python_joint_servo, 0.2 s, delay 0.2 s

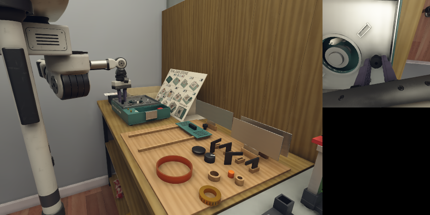R joints -102 94 86 113 84 93 69, 561 317 945, 0 0 -100, -99 -16 0, 25. Torso joints 639. Base. Camera 139 -685 1217, 56 78 -29, 81 -58 1
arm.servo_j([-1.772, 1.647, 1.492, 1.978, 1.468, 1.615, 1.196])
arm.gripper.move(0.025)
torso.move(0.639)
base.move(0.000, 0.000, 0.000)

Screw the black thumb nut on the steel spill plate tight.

arm.servo_j([-1.775, 1.617, 1.475, 1.981, 1.490, 1.630, 2.121])
arm.gripper.move(0.000)
